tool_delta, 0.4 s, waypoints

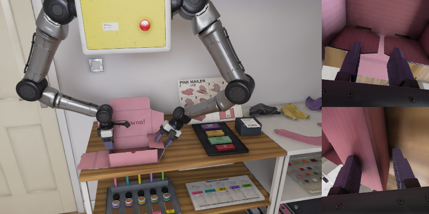R -14 601 1030, -61 79 -8, 78 61 10, 50. L -280 595 1011, -1 100 9, 13 9 -99, 43. Base. Camera 677, -1 37 93, 100 3 0

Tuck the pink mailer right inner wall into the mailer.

R500479511464500500499 L499501502500500500501 B500500500
